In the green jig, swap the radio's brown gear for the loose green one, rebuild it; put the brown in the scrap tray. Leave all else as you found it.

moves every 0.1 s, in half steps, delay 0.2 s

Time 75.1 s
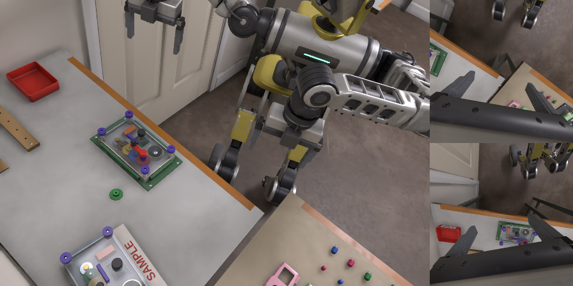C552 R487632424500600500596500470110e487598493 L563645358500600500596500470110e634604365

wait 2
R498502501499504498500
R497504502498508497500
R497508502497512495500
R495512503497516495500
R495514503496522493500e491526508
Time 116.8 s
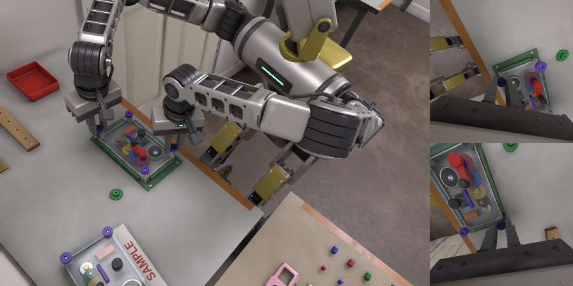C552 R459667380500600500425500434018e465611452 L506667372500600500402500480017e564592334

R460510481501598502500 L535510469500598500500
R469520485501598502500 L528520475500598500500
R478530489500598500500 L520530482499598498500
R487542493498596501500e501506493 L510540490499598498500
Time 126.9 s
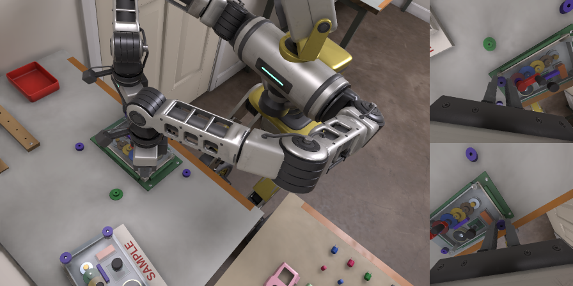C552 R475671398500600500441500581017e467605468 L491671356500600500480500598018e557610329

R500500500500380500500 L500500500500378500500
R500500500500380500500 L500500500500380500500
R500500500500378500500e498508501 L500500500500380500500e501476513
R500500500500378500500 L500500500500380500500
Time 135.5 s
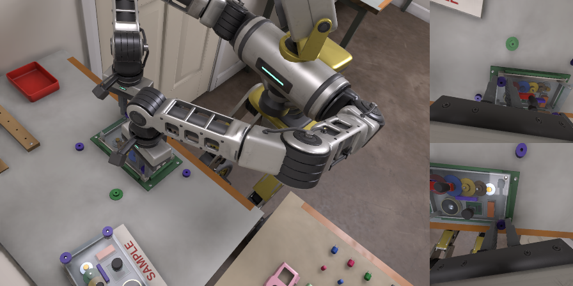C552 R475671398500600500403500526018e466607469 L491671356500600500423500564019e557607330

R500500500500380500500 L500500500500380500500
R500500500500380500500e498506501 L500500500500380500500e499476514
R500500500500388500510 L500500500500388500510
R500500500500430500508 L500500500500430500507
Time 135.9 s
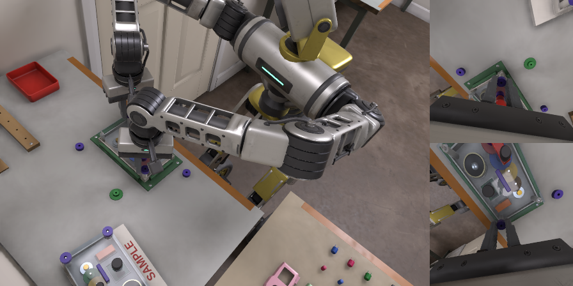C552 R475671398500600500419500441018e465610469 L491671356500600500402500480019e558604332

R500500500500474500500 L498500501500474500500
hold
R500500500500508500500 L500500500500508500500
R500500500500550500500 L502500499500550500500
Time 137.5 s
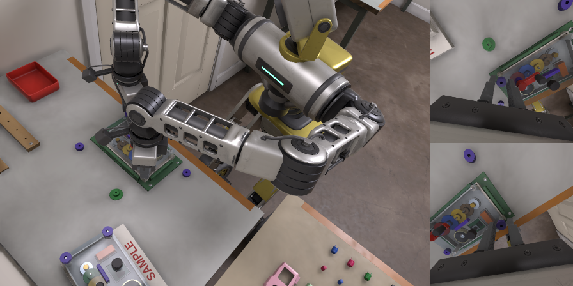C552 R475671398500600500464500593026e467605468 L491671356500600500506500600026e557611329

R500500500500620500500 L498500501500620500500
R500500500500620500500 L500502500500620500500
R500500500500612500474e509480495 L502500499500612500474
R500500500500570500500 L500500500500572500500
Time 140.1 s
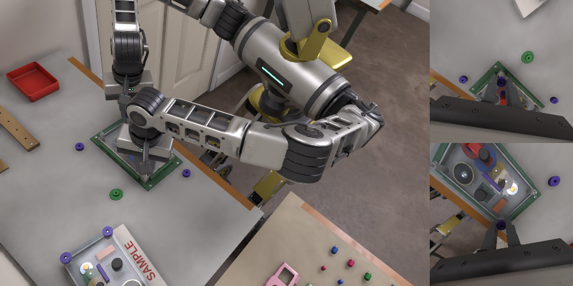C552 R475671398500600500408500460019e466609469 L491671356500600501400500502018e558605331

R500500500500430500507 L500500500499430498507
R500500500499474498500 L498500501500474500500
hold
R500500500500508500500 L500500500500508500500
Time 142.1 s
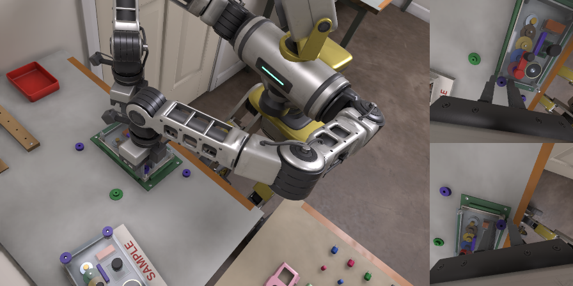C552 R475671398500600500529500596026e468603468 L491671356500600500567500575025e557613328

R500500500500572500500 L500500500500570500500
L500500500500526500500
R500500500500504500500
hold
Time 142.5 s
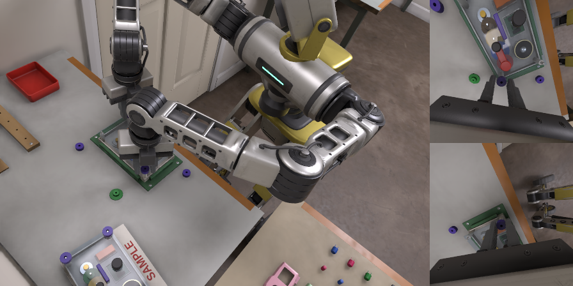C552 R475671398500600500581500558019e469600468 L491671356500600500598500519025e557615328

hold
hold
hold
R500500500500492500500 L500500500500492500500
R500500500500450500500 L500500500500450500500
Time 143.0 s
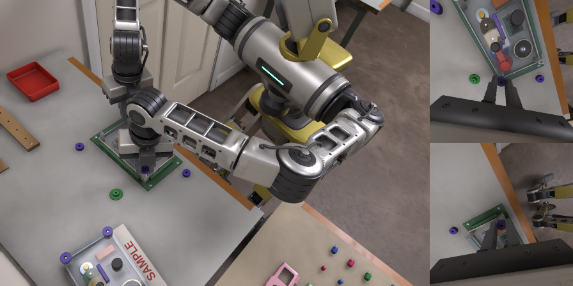C552 R475671398500600500581500558019e469600468 L491671356500600500598500519017e557615328

R500500500500406500500e497508499 L500500500500406500500
R500500500500384500500 L500500500500384500500
R500500500500380500500 L500500500500380500500e500484504
R500500500500380500500 L500500500500380500500
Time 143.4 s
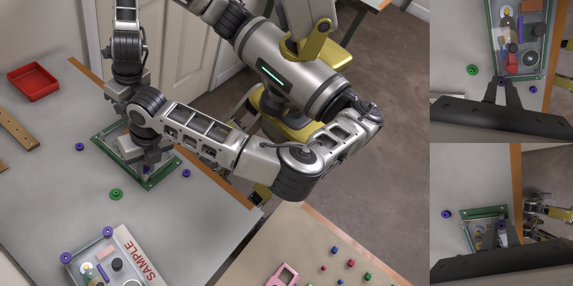C552 R475671398500600500547500588019e468601468 L491671356500600500579500561017e557614328

R500500500500380500500 L500500500500380500500
R500500500500380500500 L500500500500378500500
R500500500500380500500e497510502 L500500500500378500500
R500500500500380500500 L500500500500380500500
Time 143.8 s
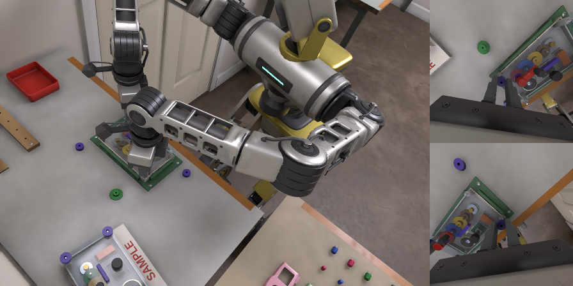C552 R475671398500600500460500592019e467605468 L491671356500600500502500600017e557611329

R500500500500380500500 L500500500500380500500e500480509
R500500500500380500500 L500500500500380500500
R500500500500380500500e498508501 L499500498500380500500
R500500500500378500500 L499500498500380500500
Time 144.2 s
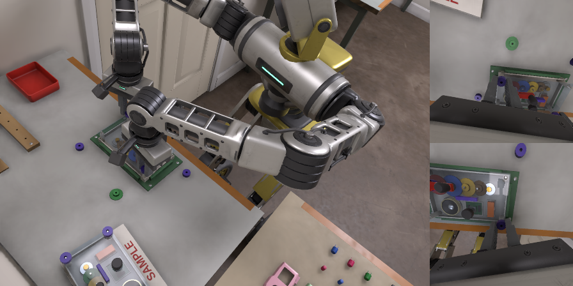C552 R475671398500600500404500527019e466607469 L491671356500600500423500564017e557608330

R500500500500378500500 L499500498500380500500
R500500500500380500500e497510502 L500500500500380500500
R500500500500388500510 L500500500500388500510
R500500500500430500507 L500500500500428500508
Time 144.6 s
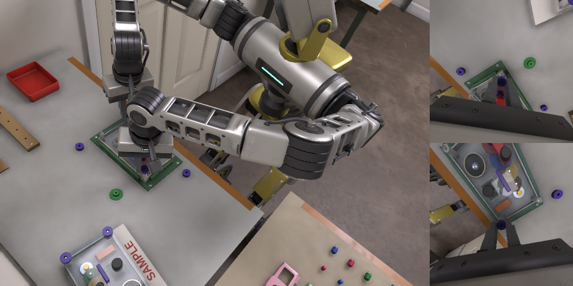C552 R475671398500600500419500441019e465610469 L491671356500600500402500480017e558604332

R500500500500474500500
L500500500
R500500500500508500500 L500500500500508500500
R500500500500550500500 L500500500500550500500
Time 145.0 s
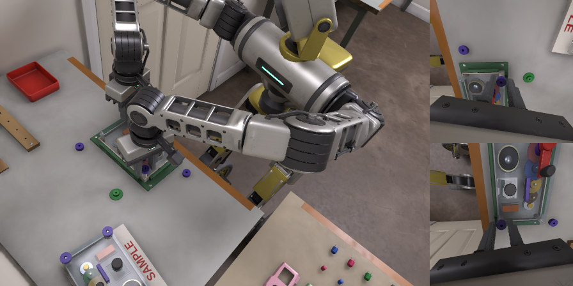C552 R475671398500600500451500413026e465611469 L491671356500600500419500441025e558601333

R500500500500594500500e503486498 L500500500500594500500
R499500498500616500500 L500500500500616500500
R500498500500620500500 L501500497500620500500
R500500500500622500500e504488500 L500502500500620500500
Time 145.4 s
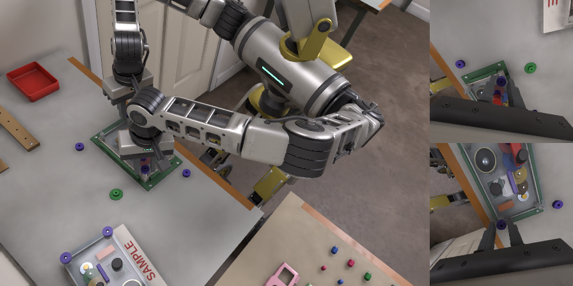C552 R475671398499600500417500444026e465610469 L491671356500600500401500484025e558603332

R500500500500620500500 L500500500500620500500
R500500500500620500500 L500500500500620500500e498512497
R500500500500620500500 L500500500500620500500
R500500500500620500500e504484500 L501500502500622500500
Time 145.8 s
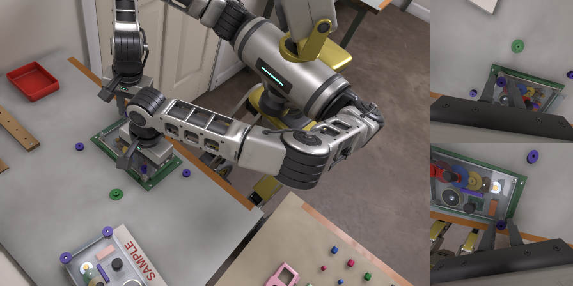C552 R475671398500600500405500530026e466608469 L491671356500600500426500567025e557608330

R500500500500620500500 L500500500500620500500
R500500500500620500500 L500500500500620500500
R500500500500620500500e506484499 L500502500500620500500
R500500500500620500500 L500500500501620502500
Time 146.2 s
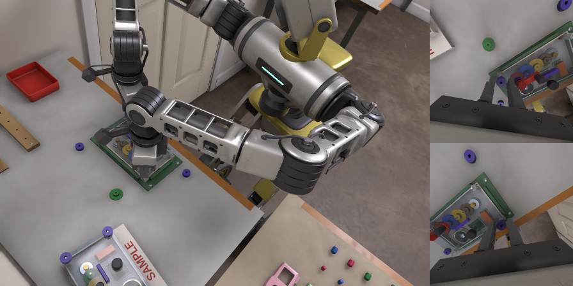C552 R475671398500600500463500593026e467605468 L491671356500600500505500600025e557610329

R500498500500620500500 L500500500500620500500
R502500499500620500500 L499500498500620500500
R500500500500612500474e509480495 L498500501500612500475
R500500500500572500500 L502500499500570500500
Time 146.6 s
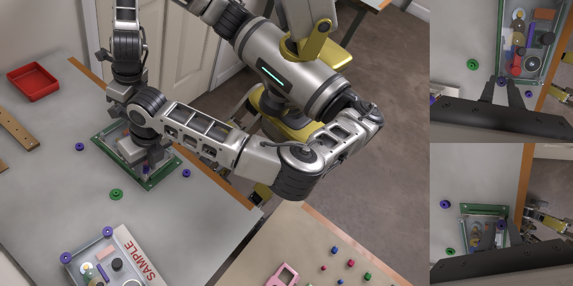C552 R475670398500600500550500587026e468602468 L491671356500600500581500558025e557614328

L500500500500526500500
R500500500500504500500
hold
L500500500500500500500
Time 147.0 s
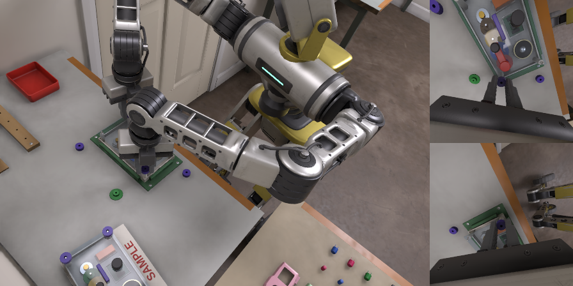C552 R475671398500600500581500558018e469599468 L491671356500600500598500519018e557615328

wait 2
R500498500500450500500 L500500500500450500500
R500498500500400500500 L500500500500400500500
R500500500500382500500 L500500500500382500500e500482504
R500500500500380500500 L500500500500380500500
R500500500500380500500 L500500500500380500500
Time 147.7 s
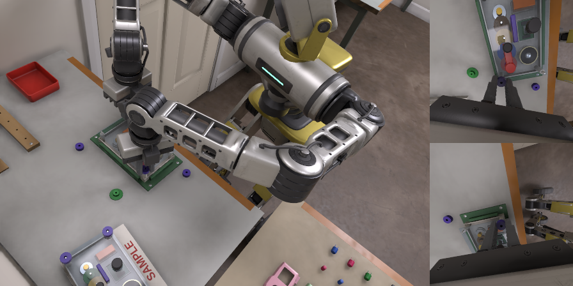C552 R475671398500600500556500583018e468601468 L491671356500600500585500552018e557615328

R500500500500380500500e497510502 L500500500500380500500
R500498500500380500500 L500500500500380500500
R500498500500380500500 L500500500500380500500
R500500500500380500500 L500500500500380500500
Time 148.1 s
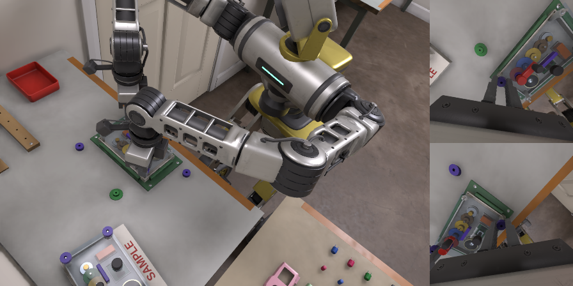C552 R475671398501600500471500596018e467605468 L491671356500600500513500599018e557611329

R500500500498380501500e497512502 L500500500499380498500
R500500500500380500500 L500500500499378498500
R500500500500380500500 L500500500500378500500e501476511
R500498500500378500500e498508501 L500500500498380501500
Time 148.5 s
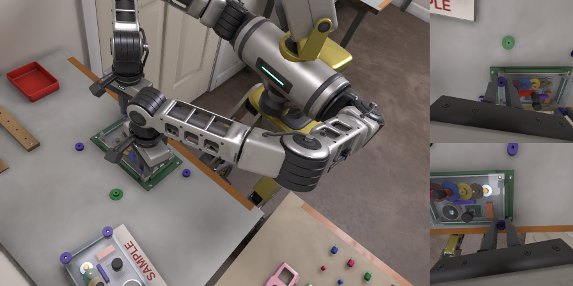C552 R475671398500600500407500537018e466608469 L491671356500600500431500572018e557608330

R500498500500378500500 L500500500500380500500
R499498498500380500500 L500500500500380500500
R500500500500388500510e498506501 L500500500499388498510
R500500500499430498508 L500500500500430500508
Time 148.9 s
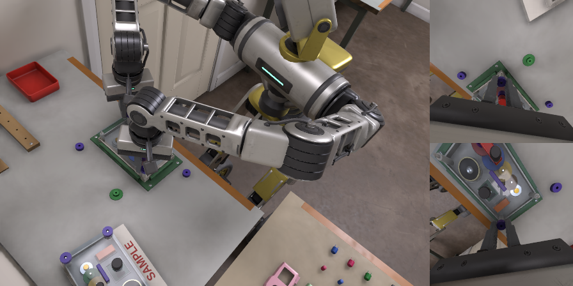C552 R475671398500600500413500450018e465610469 L491671356500600500400500491018e558604332

R500500500500474500500 L500500500500474500500
R500500500500496500500
R500500500500508500500 L500500500500508500500
R500500500500550500500 L500500500500550500500
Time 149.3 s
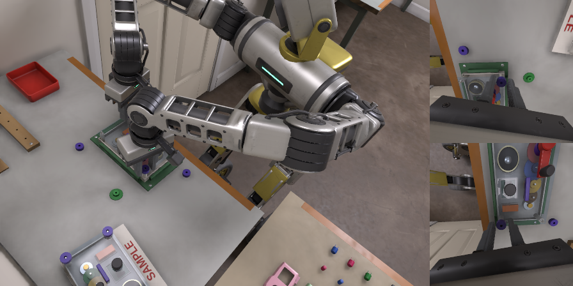C552 R475671398500600500451500413028e465611469 L491671356500600500419500441025e558601333

R500500500500594500500 L500500500500596500500
R500500500500616500500e503488498 L499500498500616500500
R500500500500620500500 L500500500500620500500
R500500500500622500500 L500500500500620500500
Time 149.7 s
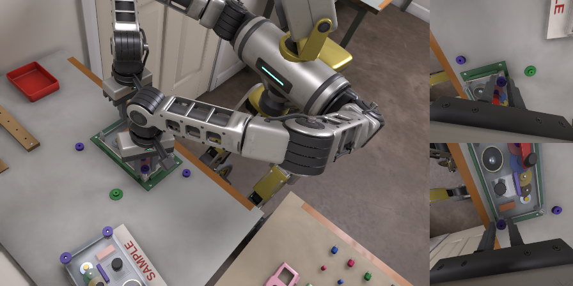C552 R475671398500600500424500435026e465611469 L491671356500600500404500473025e558603332

R500500500500622500500e504486500 L500500500500620500500
R500500500500620500500 L500500500500620500500
R502500499500620500500 L500500500500620500500
R500500500500620500500 L500500500500620500500
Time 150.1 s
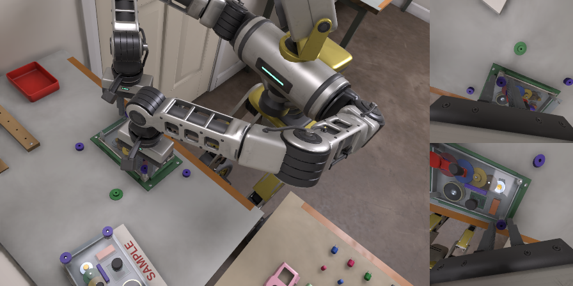C552 R475671398500600500402500520026e466608469 L491671356500600500419500558025e557607330

R500500500501620502500e505482497 L500500500500620500500
R500500500501620502500 L500500500500620500500
R500500500500620500500 L500500500500620500500
R500500500500620500500e506484499 L500500500500620500500
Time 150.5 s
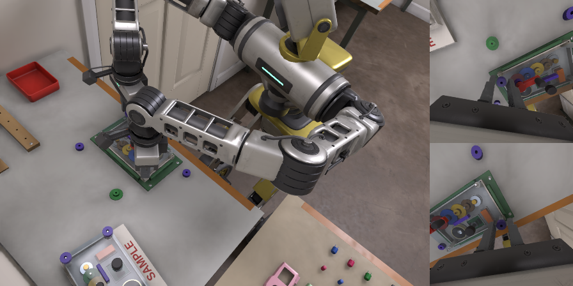C552 R475671398500600500454500589026e467605468 L491671356500600500494500600025e557611329

R500500500500620500500 L500500500500620500500
R500498500500620500500 L500500500500620500500e501506497
R500500500500612500474 L500502500500612500475
R500500500500570500500 L500500500500572500500
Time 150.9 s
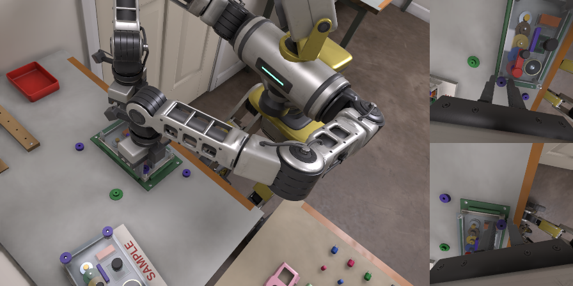C552 R475671398500600500540500592026e468602468 L491670356500600500574500567025e557614328

R500500500500526500500
L500500500500504500500
R500500500500492500500 L500500500500492500500
R500500500500450500500 L500500500500450500500
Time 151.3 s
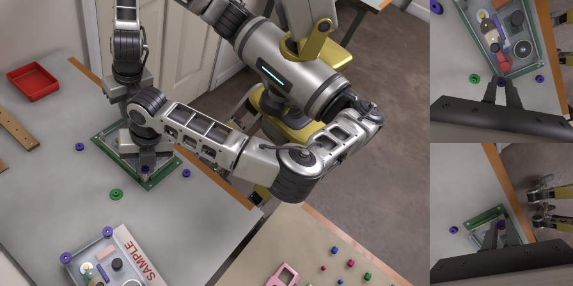C552 R475670398500600500581500558017e469600468 L491671356500600500598500519018e557615328

R500500500500406500500e497508502 L500500500500406500500
R500500500500384500500 L500500500500384500500
R500500500500380500500 L500500500500380500500
R500500500500380500500 L500500500500380500500
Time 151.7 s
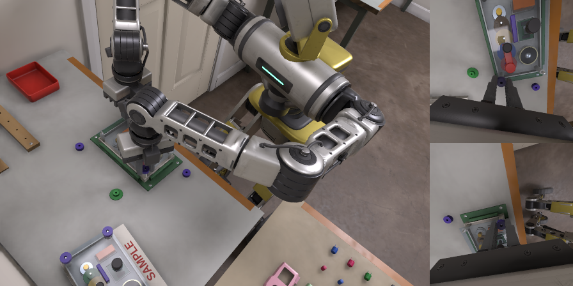C552 R475670398500600500556500583017e468601468 L491671356500600500585500552018e557614328

R500500500500380500500e497512502 L500500500500380500500e501482506
R500500500500380500500 L500500500500380500500
R500500500500380500500 L500500500500380500500
R500500500500378500500e497512502 L500500500500380500500
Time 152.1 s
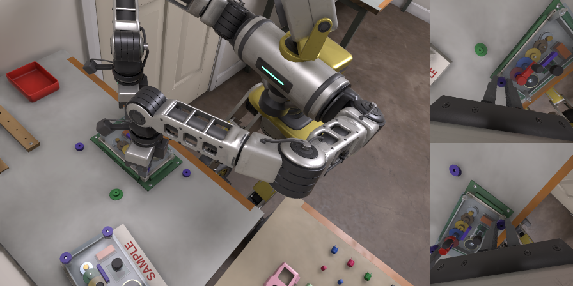C552 R475670398500600500471500596017e467605468 L491671356500600500513500599018e557611329

R500500500500378500500 L500500500500378500500
R500500500500380500500 L500500500500378500500
R500500500500380500500e497510502 L500500500500380500500
R500500500500380500500 L500500500500380500500
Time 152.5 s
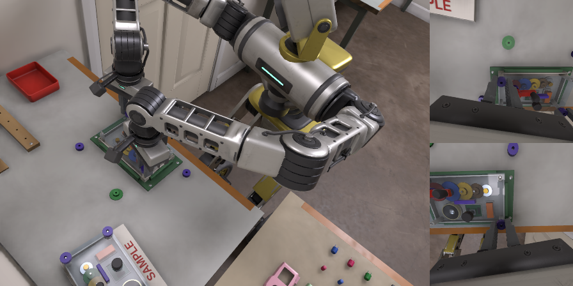C552 R475670398500600500407500537017e466607469 L491671356500600500431500572018e557608330

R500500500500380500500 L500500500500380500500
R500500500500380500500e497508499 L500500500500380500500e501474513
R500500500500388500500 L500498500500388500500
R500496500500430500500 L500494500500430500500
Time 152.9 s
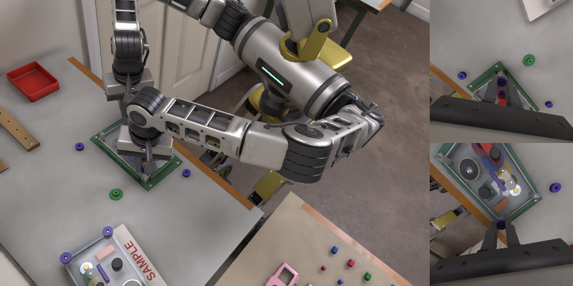C552 R475670398500600500413500450017e465610469 L491671356500600500400500491018e558605331

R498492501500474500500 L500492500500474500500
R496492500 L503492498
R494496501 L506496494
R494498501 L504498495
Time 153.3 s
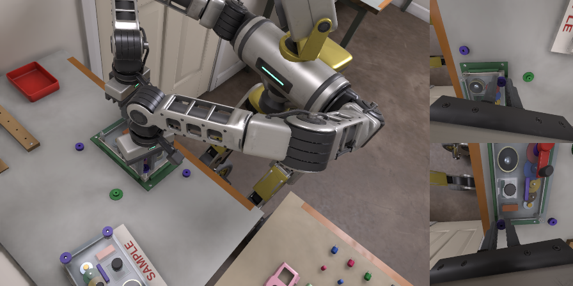C552 R475670398500600500451499413018e465611469 L491670356500600500419500441018e558601333

hold
hold
hold
R492490502 L508490493
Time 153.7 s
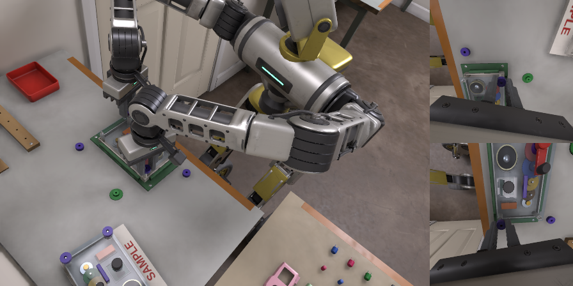C552 R474669398500600500451499413017e465611470 L491669355500600500419500441018e559600333

R479482507 L518484488
R451488516 L539490471
R431506520 L553508459
R439538518 L544538464
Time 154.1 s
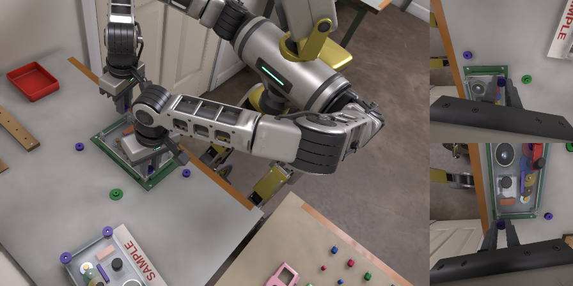C552 R471667399500600499451499413017e465611471 L494667354500600500419500441018e561599331

R461562513 L528562480
R481562506e497516504 L513560490
R494546501 L503542498
R500528500 L500528500
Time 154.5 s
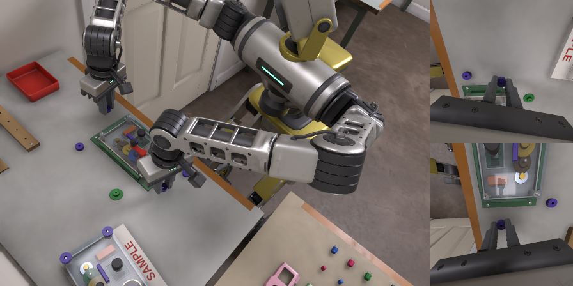C552 R459676403500600500451500413017e465615474 L502676347500600500419500441018e568600324

R500518500 L498518501
R500508500 L500508500
L500502500
hold
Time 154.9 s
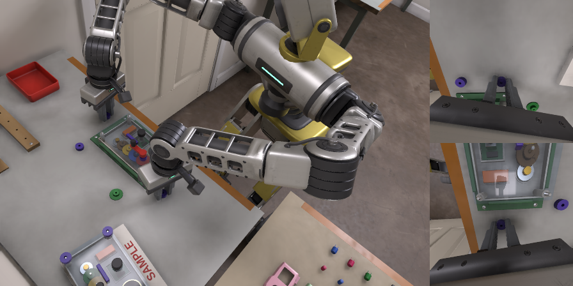C552 R459681402500600500451500413017e465617474 L502681347500600500419500441018e567603323

hold
R500500500500500500512 L500500500500500500511
hold
hold
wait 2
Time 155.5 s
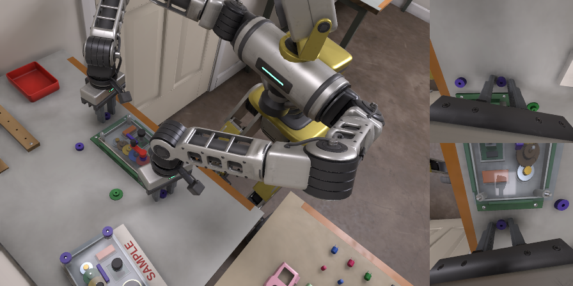C552 R459681402500600500451499413029e464617474 L503681347500600500419500441029e567603323

hold
R500478500 L500480500
R500454500500504500500 L500454500
R494434506500524500500 L499426503500504500500
R486430512502550499495 L496412505500514500500
R478452519502578499500 L486420519500550500500
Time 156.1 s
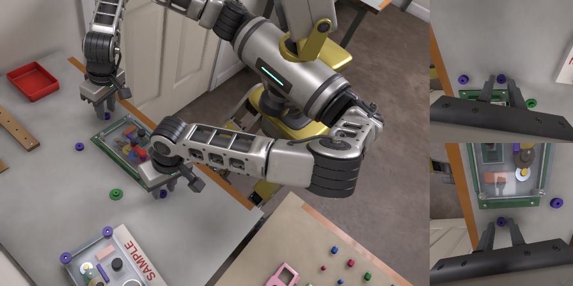C552 R459677402500600500450499413029e465616474 L503677347500600500419500441029e568601323

R473480522500600500500e507486517 L476442532500584500484
R468498525500608500500 L471470539499602498500
R470500524500606500500 L471488539500606500500
R478500519500584500500 L471498539500608500500
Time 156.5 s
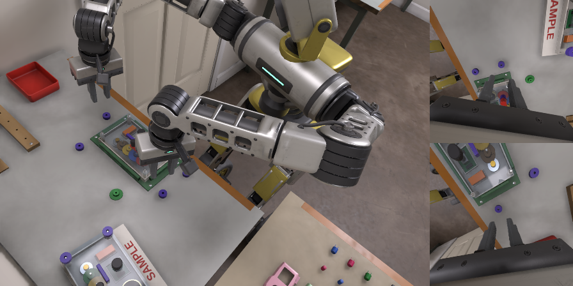C552 R455666406500600500412500452024e466612477 L500660351500600500404500472027e567597326

R484500513500558500500 L471500539500608500500
R492500507500530500500 L471500542500606500500
R497500502501510502500 L470500540500606500500
R500500500 L471500539501608502500
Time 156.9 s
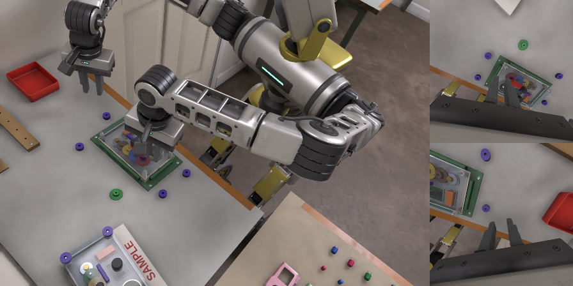C552 R450666410500600500401500512024e467612480 L494659359500600500413500550013e560601331

R500500500500500500500 L472502541501608502500
L470500540500608500500
L470502540500606500500
L471504539501606502500
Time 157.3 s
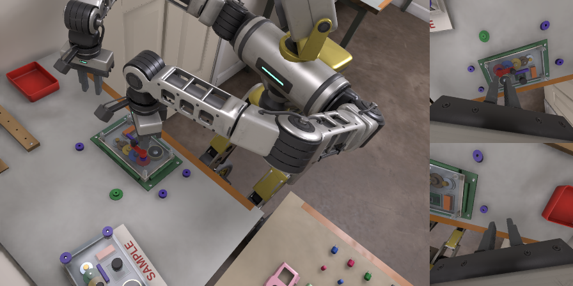C552 R449666410500600500401500517024e467612480 L487659368500600500475500597013e553606337

L474508535501600502500
L482520526500570500500
L490530515500538500500
L496522505
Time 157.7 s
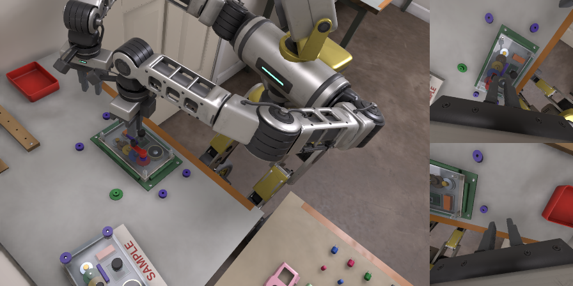C552 R449666411500600500401500517024e467612480 L481660376500600500550500587013e546610345

L498508501498504501500
hold
L500500500500500500500
hold
